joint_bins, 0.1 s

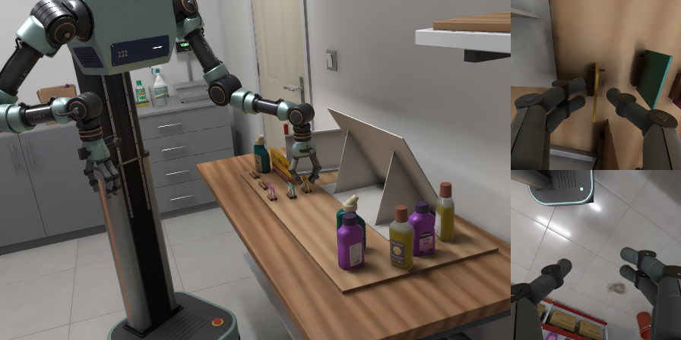R joints -36 38 139 29 -95 28, 234 -300 215, 0 0 -100, 100 0 0, 57, tips 0 -37 145, 12 36 146, -12 36 146. L joints 15 11 65 10 -81 51, 487 325 57, -1 0 -100, -56 -83 0, 24, tips 0 21 146, 12 -20 146, -12 -20 146. Torso joints 918. Base. Camera 1371 -968 667, -61 71 -34, 78 62 -10

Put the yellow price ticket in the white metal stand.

128 128 128 128 128 128 115 128 128 128 128 128 128 128 128 128 128 128 128 128 128 128 44 128 126 128 128 130 128 128 130 128 128 128 128 128
